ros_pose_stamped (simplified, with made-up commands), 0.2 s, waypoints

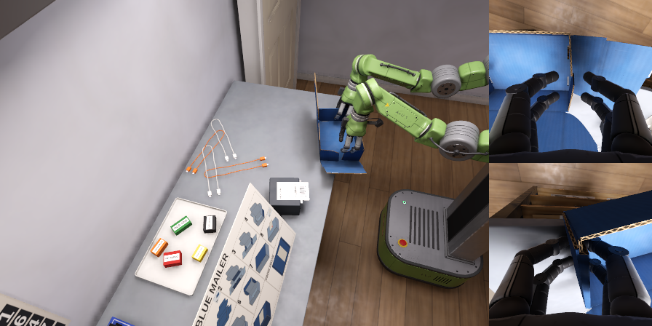R 587 -106 24, 21 21 -96, -11 98 19, 5, tips 18 -8 142, 18 13 143, -18 19 144, -18 -1 143. L 538 128 107, 10 3 -99, -25 97 0, 36, tips 19 26 147, 18 -25 147, -18 -26 147, -18 25 147. Base. Camera 579 966 1036, 27 -55 -79, -94 -32 -9
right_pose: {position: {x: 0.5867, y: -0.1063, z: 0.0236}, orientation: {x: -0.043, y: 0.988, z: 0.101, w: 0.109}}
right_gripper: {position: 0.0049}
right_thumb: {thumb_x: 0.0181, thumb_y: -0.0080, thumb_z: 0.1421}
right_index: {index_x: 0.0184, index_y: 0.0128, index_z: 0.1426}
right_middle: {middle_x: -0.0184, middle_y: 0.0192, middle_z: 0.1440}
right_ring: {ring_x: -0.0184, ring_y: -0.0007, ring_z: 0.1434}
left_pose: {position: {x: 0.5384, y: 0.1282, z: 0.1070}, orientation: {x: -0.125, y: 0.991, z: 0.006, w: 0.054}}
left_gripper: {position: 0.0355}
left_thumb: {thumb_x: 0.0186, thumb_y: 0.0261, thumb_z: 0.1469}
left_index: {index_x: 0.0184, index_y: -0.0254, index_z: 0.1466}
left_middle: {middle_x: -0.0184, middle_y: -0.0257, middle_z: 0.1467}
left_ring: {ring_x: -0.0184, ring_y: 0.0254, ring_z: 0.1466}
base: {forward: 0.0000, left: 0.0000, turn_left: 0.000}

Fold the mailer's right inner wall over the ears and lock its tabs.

right_pose: {position: {x: 0.5860, y: -0.1057, z: 0.0143}, orientation: {x: -0.043, y: 0.989, z: 0.100, w: 0.103}}
right_gripper: {position: 0.0000}
right_thumb: {thumb_x: 0.0182, thumb_y: -0.0034, thumb_z: 0.1406}
right_index: {index_x: 0.0174, index_y: 0.0012, index_z: 0.1381}
right_middle: {middle_x: -0.0184, middle_y: 0.0018, middle_z: 0.1381}
right_ring: {ring_x: -0.0194, ring_y: 0.0166, ring_z: 0.1341}
left_pose: {position: {x: 0.5457, y: 0.1366, z: 0.1042}, orientation: {x: -0.125, y: 0.991, z: 0.008, w: 0.054}}
left_gripper: {position: 0.0358}
left_thumb: {thumb_x: 0.0186, thumb_y: 0.0264, thumb_z: 0.1470}
left_index: {index_x: 0.0184, index_y: -0.0258, index_z: 0.1467}
left_middle: {middle_x: -0.0184, middle_y: -0.0261, middle_z: 0.1468}
left_ring: {ring_x: -0.0184, ring_y: 0.0258, ring_z: 0.1466}
base: {forward: 0.0001, left: 0.0001, turn_left: 0.000}
